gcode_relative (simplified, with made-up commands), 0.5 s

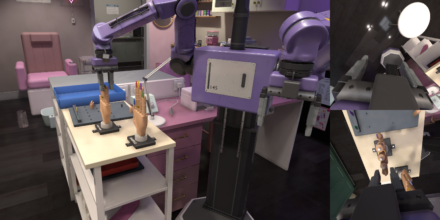R 394 -435 209, 0 1 -100, -86 52 0, 30. L 504 248 245, 0 0 -100, 0 -100 0, 94. Base. Camera 1115 268 475, -81 -47 -35, -51 86 2

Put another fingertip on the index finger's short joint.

T1 G91 G1 X-50.4 Y-11.4 Z23.8 A0.0 B0.0 C19.4 S29.6
